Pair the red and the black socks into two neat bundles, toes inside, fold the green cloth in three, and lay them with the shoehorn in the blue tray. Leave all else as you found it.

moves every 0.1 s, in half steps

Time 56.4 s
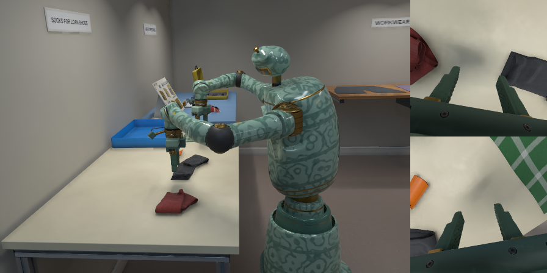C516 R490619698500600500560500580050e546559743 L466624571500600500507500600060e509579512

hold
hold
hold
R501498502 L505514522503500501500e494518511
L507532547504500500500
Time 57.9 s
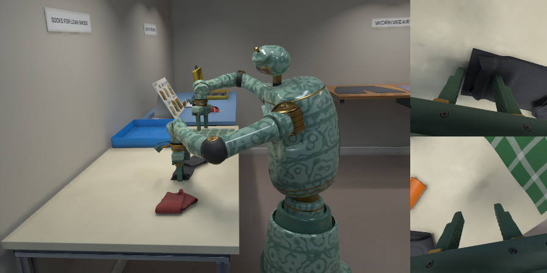C516 R491619699500600500560500580050e547559744 L469643591500600507507493600036e504592523

L504512514
L503512512497500499490
L501512513
L500514511497500499490
L503514512
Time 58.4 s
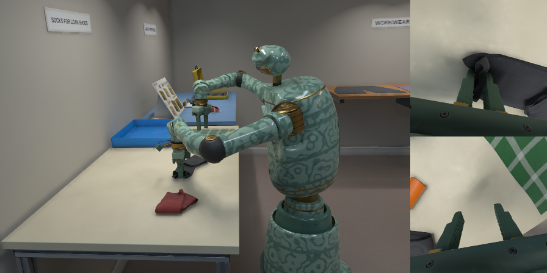C516 R491619699500600500560500580050e547559744 L469643594500600508507492600014e503592526

L503514512500500500493
L502514514500500500493
L502514514
L502514510
hold
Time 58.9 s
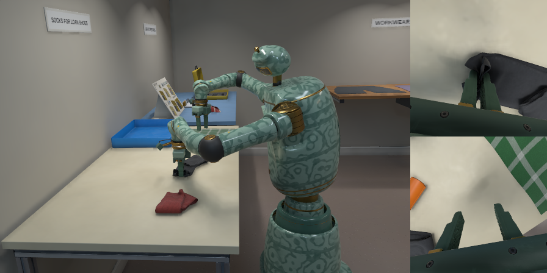C516 R491619699500600500560500580050e547559744 L469643597500600508506492600007e502592528

hold
L503498518495500498500
L504480535493500499500
L503460549492502501500
L505446554492504501500
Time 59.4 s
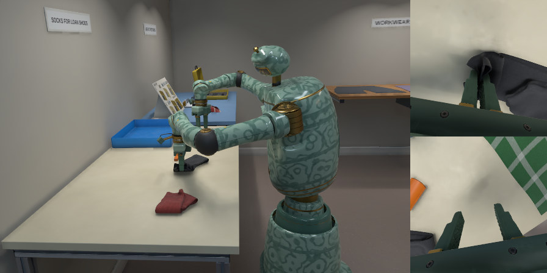C516 R490619699500600500560500580050e547559744 L470639603500600503507497600006e499588535

L507444558491506499500
L508448560489508500500e483460568
L509456563490512502500
L513470568490516502500
L516494569490518502500
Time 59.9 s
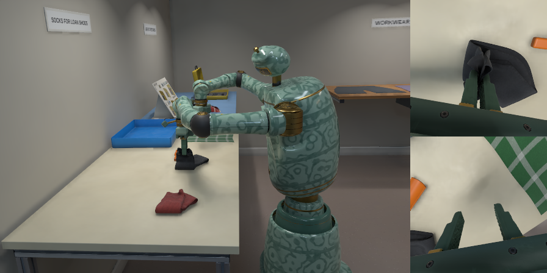C516 R491619699500600500560500580050e547559744 L472627620499600494517506598006e495578554

L518518568490516502500
L519536561491514504500
L519542551493514503500
L516538539494512502500
L512528529496508502509
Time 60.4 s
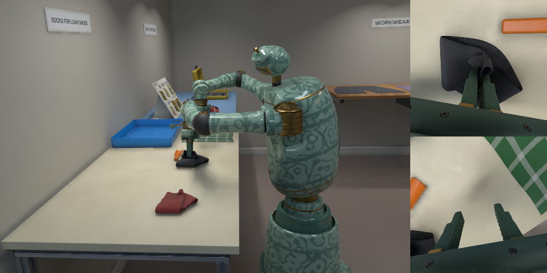C516 R491619699500600500560500580050e547559744 L477635635496599486529515595006e496581572

L510514524
L506504519499500503515
L506500515
L507500517502500499500
L511502532506500498500e507514523
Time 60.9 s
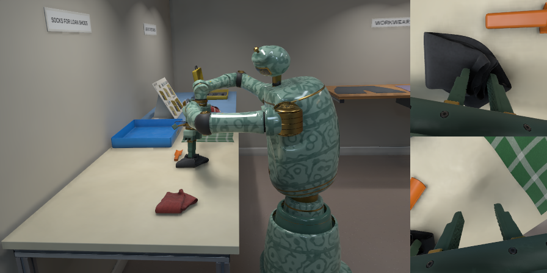C516 R491619699500600500560500580050e547559744 L479637641495599485530516594030e497582578

L518502547508500499500
L519482551512500497500
L518458542516500496500
L510440524517500495500
R498500496500502500500 L502436506514502496500
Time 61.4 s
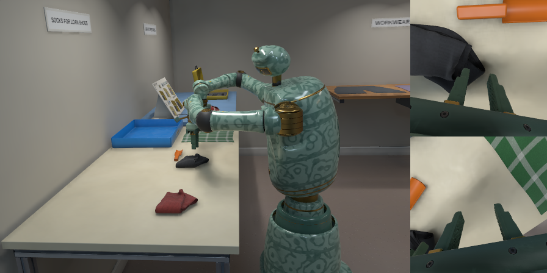C516 R491619699500600500560500580050e547559744 L484630651499600496531504595030e499580582

R488500488500508500500 L489456483508512499500
R478500479500516500500 L479484465504522498503
R471502471500522500500 L469498452501530497500
R466502466500526500500 L466498449499534498500
R466500465500528500500 L467498447498536501500
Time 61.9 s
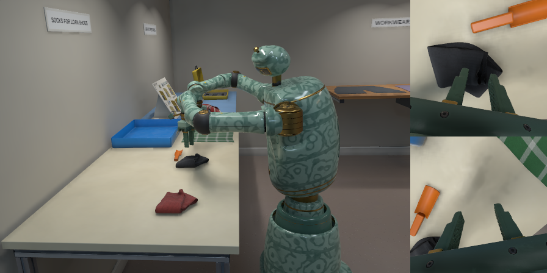C516 R483619692501600500574499567050e539558739 L476624641500600500553500585033e496580573

R463500464500528500497 L467496447500536500500e494520461
R463502464499526503500 L465496448500536500500
R463502464499526503500 L464498446498534501503
R464500465501528502500 L467496447498534501500
R463500464500528500500 L466496445499536498500
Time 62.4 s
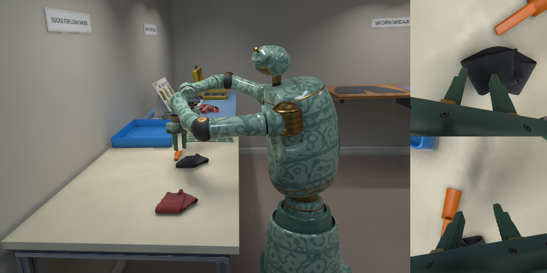C516 R473620683500600500589500546047e529559730 L466623627500600500578500562036e495584563

R464502465500526500500 L465498448499536498500
R464502465500526500500 L465496448500536500500
R464500465501528502500 L465496448498534501500
R463502464501528502500 L467496447498534501503e502518480
R463502464501528502500 L465496448500536500500
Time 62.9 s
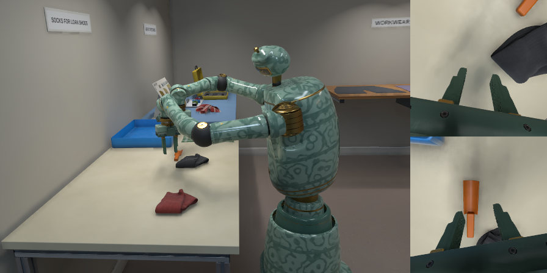C516 R463621675501600500597499524047e520560718 L457623614500600500593500536039e495587556

R463502464499526503497 L464498446500536500500
R464500465499526503500 L464496446500534500500
R466500466500526500500 L467496447500534500500e500494480
R467500468500524500500 L468496450498534501500
R471502473501522502500 L469496452498532501503
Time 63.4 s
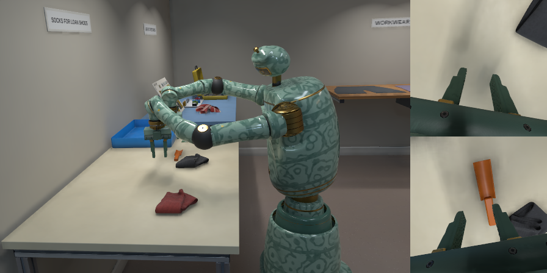C516 R453621665501600500600499499044e513562706 L447622600501600500600499504039e496588551

R477502477501518502500 L476496463500526500500
R483500481501514502500 L481498471500520500500
R491498489 L489498483
L498498494
hold
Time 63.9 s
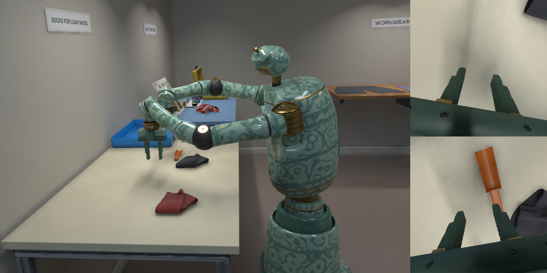C516 R449622662500600500599500489044e510563699 L442622593501600500599499489042e496588550

hold
B500499500
B500496500
B499490500
B498482500
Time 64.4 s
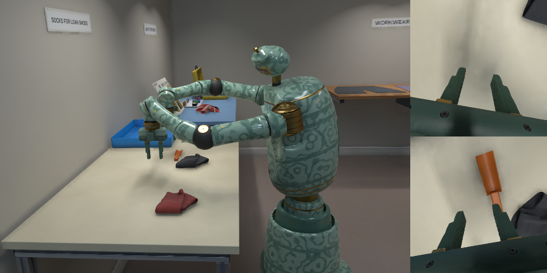C516 R450622664500600501599500489044e511563702 L442622596501600500599499489042e496588552

B498475500
B498468500
L501500502500502500500 B497461500
B497456500
B496450500
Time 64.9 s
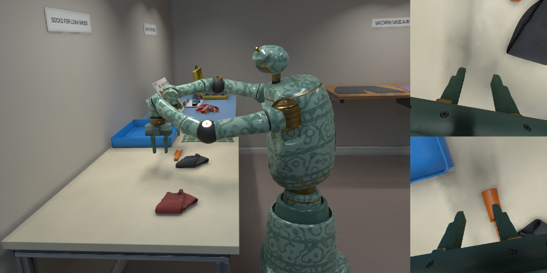C516 R453621684500600501599500489044e514563720 L446622616501600500599499488042e499589570

L502498499 B496445501
B496440501
B495437500
B495435500
B495433500
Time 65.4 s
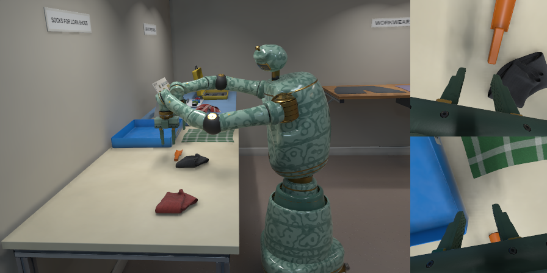C516 R459621717500600500599500489044e519563752 L452622649501600500599499489042e505589602

B495432500
B495432500
B495433500
B495434501
B495437500
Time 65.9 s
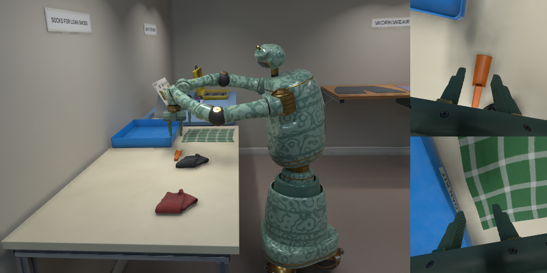C516 R465621753500600500599500489044e525563788 L458622685501600500599499489042e511589638

B495440500
B496445500
B497449500
B497455500
B497461500
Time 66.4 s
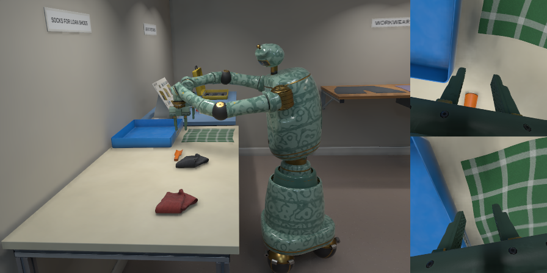C516 R469622781500600500599500489044e530563816 L462622712501600500599499489042e516589667

B497468500
B498474500
B499481500
B499489500
hold
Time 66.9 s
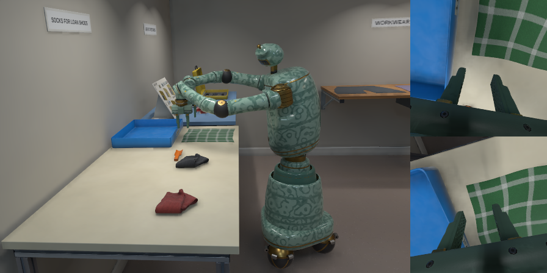C516 R471622791500600500599500489044e532563829 L464622723501600500599499489042e518589679

hold
hold
hold
hold
hold
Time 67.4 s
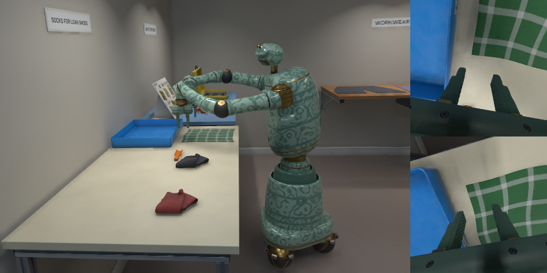C516 R471622791500600500599500489044e532563829 L464622723501600500599499489042e518589679

R498520501 L500520511
R494546502499500498500 L497542525499500498500
R491566504498500496500 L496562536498500496500
R488570503498500496500 L495568539
R492566501 L497566529499500498500
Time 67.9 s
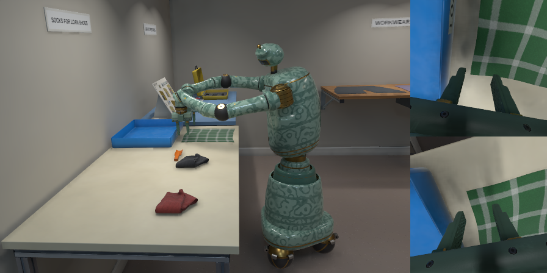C516 R469636791503600500599497489044e530571827 L463636730503600499599497489042e518594687

R496556500499500498500 L500560520
R500542500 L500546511
R502530499500500500496 L500532504
R503514501 L502516499
R504512500500500500490 L504514498500500500490
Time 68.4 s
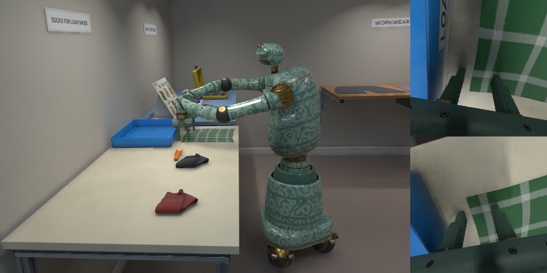C516 R468643791502600500599498489033e530577824 L463644732502600500599498489042e520599691

R509510501 L508512499
R513510499499500498490 L513512499499500498481
R513510499 L512514497
R511510500499500498490 L510514498499500498490
R513510499501500497490 L514514496
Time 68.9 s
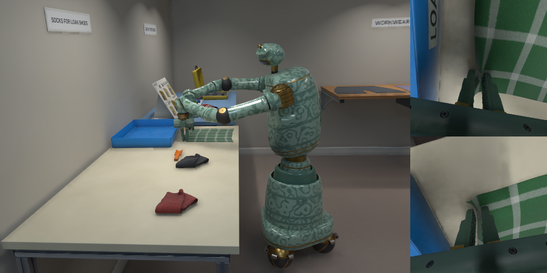C516 R471643791503600499599497489011e530576827 L465643732503600500599497489012e520600689

R511510500500500500494 L512514497499500498494
R517510499500500500494 L516514497499500498494
R515512500 L516514497499500498495
R513512499
hold
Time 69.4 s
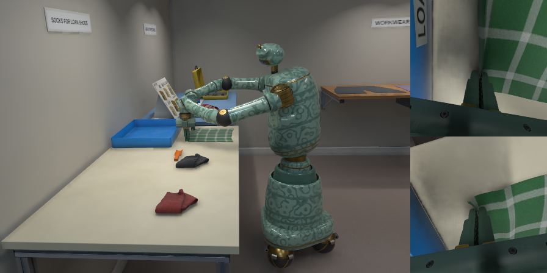C516 R473643791502600500599498489003e531575830 L468643732503600500599497489002e520602686

hold
hold
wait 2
R523492499500500500500 L523496497501500502500
R544474497502500504500 L543478495500500504500
R557456496499500509500 L558458493501500508500
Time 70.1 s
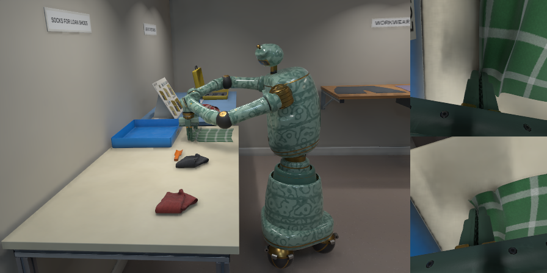C516 R478641790501600500599499489003e533573835 L472642731501600500599499489002e521603680

R563450495501500513500 L565452494501500513500
R568464495502500521500 L569466495501500519500
R569482495503500527500 L570484492501500523500
R569506495503500529500 L570508492503500527500e528532447
R566524496503500529500 L565526494503500529500e533548460
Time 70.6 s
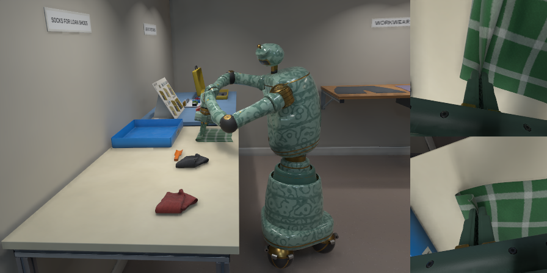C516 R495635789480598503597521490003e541567849 L490635729480598502597520490002e525605664

R554530495501500523500 L552530495502500525500e531544470
R540524496501500517512 L542526496501502519513
R530514498500500511500 L532516498
R523506499502500504516 L523506497499500503516
R519502499 L519500499
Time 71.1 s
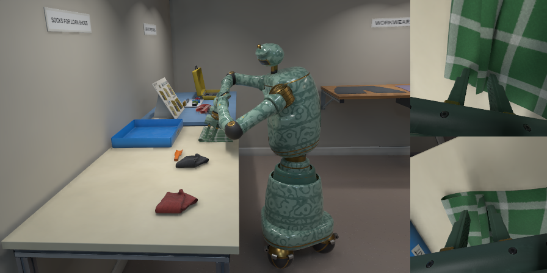C516 R505640788465594504593535490030e543570853 L500641728466594504593534490029e531612658

R518500497499500498500 L519500499499500498500
R521500498499500492500 L523500499501500491500
R527498497497500484506 L527500497499500483506
R537494495497500477500 L536494493497500477500
R546486496498500475504 L547484487498498475504
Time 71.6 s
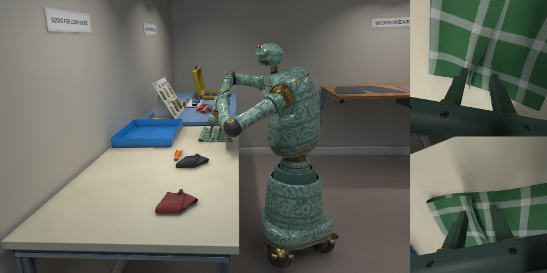C516 R513639787478597502597522489040e543569853 L508640727478597502597522489039e529608657

R557464496498500475500 L556464479498498475500
R563446495499500477503 L560444473498500475503
R560440494498500479500 L557438471498500479500
R552444495499500483500 L552444474499500483500e499444477
R544454497500500485500 L543454478498500486500e502458480
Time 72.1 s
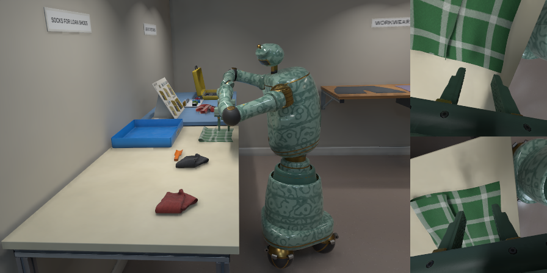C516 R528626785496600500599504489043e546563855 L522627720496600501599504489042e527592650

R533464497500500489500 L532464482499500487500
R519480499500500494500 L518478490
R508494499
hold
hold
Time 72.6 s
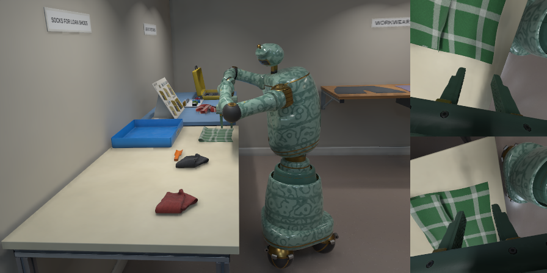C516 R531622785500600500599500489043e546561855 L525623718500600500599500489042e528587648

hold
hold
L501500502
hold
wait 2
R507520497501500502500 L508520510
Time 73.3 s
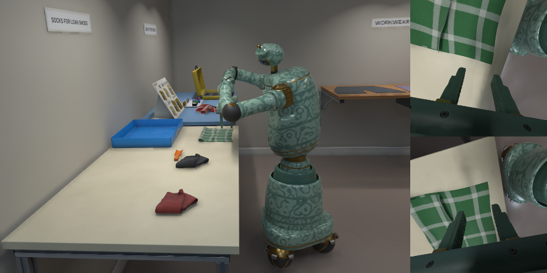C516 R532623785500600500599500489043e546561855 L525623718500600500599500489042e528587648

R514544496 L516542517499502503500
R516560496500502504500 L522560521500502504500
R517566495500504504500 L523566523500502504500e504562520
R515564494 L519564518502502504500
R509556496499502503500 L511556511502502504500
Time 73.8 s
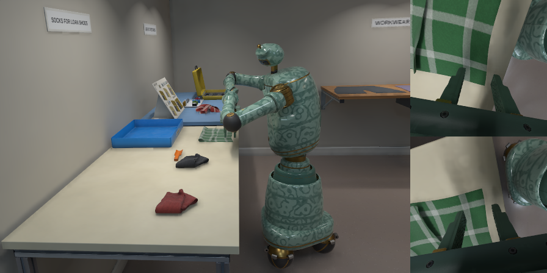C516 R535639783497600500599503487043e543570853 L530640724497600500599503488042e528600652

R506542500 L507544506
R503528501501500502497 L505530502500502500497
R500514500 L500516500
R496508500 L497516499500500500490
R490508502500500500492 L492516501
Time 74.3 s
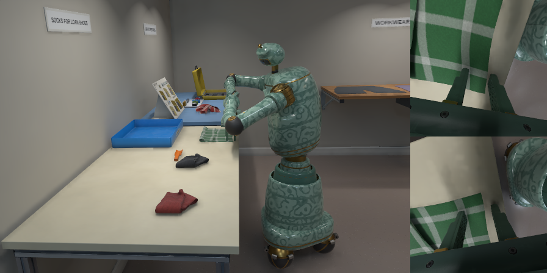C516 R535644783496600501599504487032e543573853 L531643724496600501599504486032e530605653

R486508502500500500483 L489516500500498500490
R486508502 L485516500498498501500
R487508501500500500490 L487516501499500498490
R486508502 L483516501499500498500
R488510503499500498494 L487516501499498498494
